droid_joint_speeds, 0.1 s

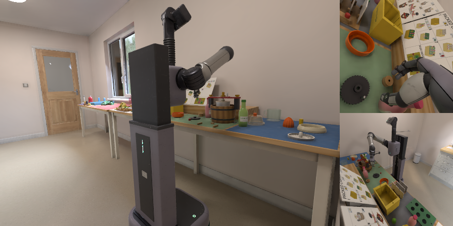R joints 123 14 63 98 -78 -36 30, 475 137 928, 0 0 -100, 61 79 0, 41, tips 12 13 105, 20 66 106, 6 66 105, -9 34 55. Torso joints 677. Base. Camera -608 -688 998, 68 72 -15, 73 -69 -3

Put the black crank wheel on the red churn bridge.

[-0.24, -0.23, -0.37, -0.01, -0.64, 0.40, 0.57, 0.49, 0.000, 0.000, 0.000, 0.000, 0.000, 0.000, 0.000, 0.000, 0.000, 0.000, 0.000, 0.000, -0.001, 0.000, 0.000, 0.00]
